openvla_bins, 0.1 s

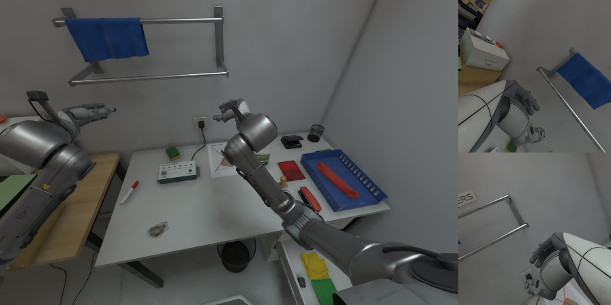R -34 -143 601, -75 -3 66, 49 -70 53, 33, tips 15 26 134, 25 76 135, 6 76 135, -11 76 131. L -393 -138 530, 45 -43 78, 89 17 -42, 34, tips 14 -25 135, 25 -76 136, 7 -76 136, -11 -76 132. Base. Head -11 43. Camera 1476, 0 -73 -68

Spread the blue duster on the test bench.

116 119 124 127 126 136 83 128 128 128 128 128 128 128 128 128 128 128 128 121 121 125 129 129 128 86 128 128 128 128 128 128 128 128 128 128 128 128 128 128 128 128 128
